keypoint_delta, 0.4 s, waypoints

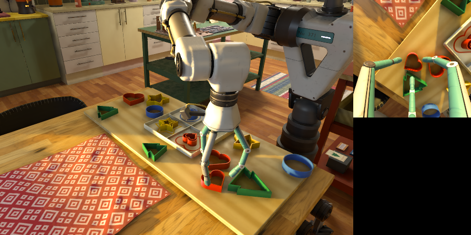R 103 446 493, 0 100 0, 57 0 82, 69, tips 0 -41 200, 35 20 200, -35 21 200. Base. Camera 503, 0 50 87, 100 -1 0

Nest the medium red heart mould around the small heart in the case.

R500524499509500513493500489t500509500i494496500m507496500 B500500500
